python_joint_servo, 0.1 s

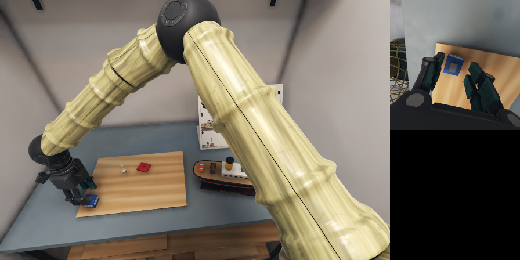R joints 121 -17 58 96 -56 -52 8, 516 348 72, 0 -1 -100, 99 -12 0, 52. Torso joints 603. Camera 135 -9 660, 76 -8 -65, -11 -99 0
arm.servo_j([2.117, -0.298, 1.019, 1.670, -0.978, -0.905, 0.144])
arm.gripper.move(0.052)
torso.move(0.603)

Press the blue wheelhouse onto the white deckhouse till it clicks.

arm.servo_j([2.116, -0.302, 1.008, 1.679, -0.981, -0.889, 0.163])
